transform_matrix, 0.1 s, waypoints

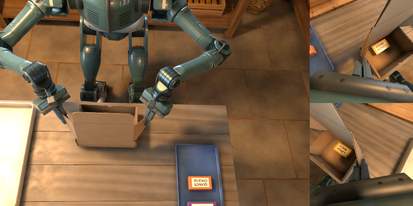R 549 -144 163, 44 36 -82, 70 -71 7, 2. L 550 156 164, 44 -33 -84, -69 -72 -8, 2. Base. Camera 958 92 1176, -43 9 -90, 1 100 9
right matrix: 0.559 0.701 0.443 0.549 0.606 -0.710 0.358 -0.144 0.565 0.069 -0.822 0.163; gripper: 0.002
left matrix: 0.576 -0.691 0.437 0.550 -0.611 -0.719 -0.332 0.156 0.543 -0.076 -0.836 0.164; gripper: 0.002
base: 0.000 0.000 0.000

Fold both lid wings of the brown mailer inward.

right matrix: 0.669 0.518 0.534 0.538 0.448 -0.853 0.267 -0.131 0.594 0.060 -0.802 0.159; gripper: 0.004
left matrix: 0.679 -0.504 0.534 0.539 -0.454 -0.860 -0.234 0.144 0.577 -0.083 -0.813 0.159; gripper: 0.004
base: 0.000 0.001 -0.001
